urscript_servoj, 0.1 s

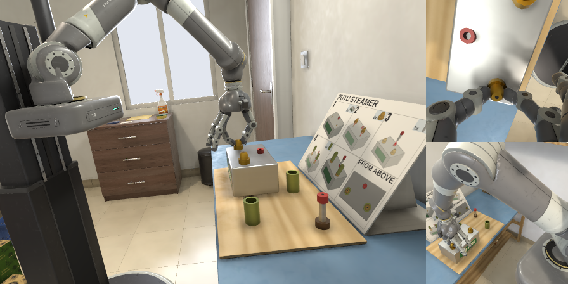R joints -51 46 -38 107 29 49 135, 552 191 939, 0 0 -100, -93 -37 0, 18, tips 0 -22 175, 30 95 177, 0 19 177, -30 100 174. Torso joints 859. Base. Camera 612 -682 1179, -16 95 -26, 98 14 -11
servoj([-0.8897, 0.8070, -0.6605, 1.8620, 0.5012, 0.8535, 2.3572])
rq_move(225)
set_thumb([0.000, -0.022, 0.175])
set_index([0.030, 0.095, 0.177])
set_middle([0.000, 0.019, 0.177])
set_ring([-0.030, 0.100, 0.174])
set_torso([0.859])
set_base([0.000, 0.000, 0.0000])

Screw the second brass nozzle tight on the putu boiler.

servoj([-0.9385, 0.8355, -0.7268, 1.8656, 0.5629, 0.8886, 2.5579])
rq_move(250)
set_thumb([0.000, 0.005, 0.163])
set_index([0.030, 0.094, 0.177])
set_middle([0.000, -0.019, 0.156])
set_ring([-0.030, 0.100, 0.175])
set_base([0.000, 0.000, 0.0002])
